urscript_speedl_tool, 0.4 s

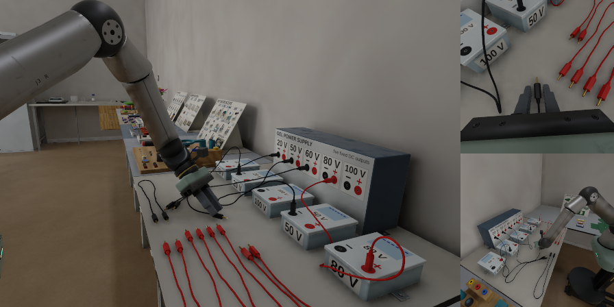R -33 350 718, 62 72 -30, -43 0 -90, 22. Base. Camera 375, 1 25 97, 100 -3 0

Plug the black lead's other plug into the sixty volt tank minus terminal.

speedl(in_tool([-0.007, -0.001, 0.015, -0.01, 0.00, -0.01]), a=5)
rq_move(205)
set_base([0.000, 0.000, 0.000])
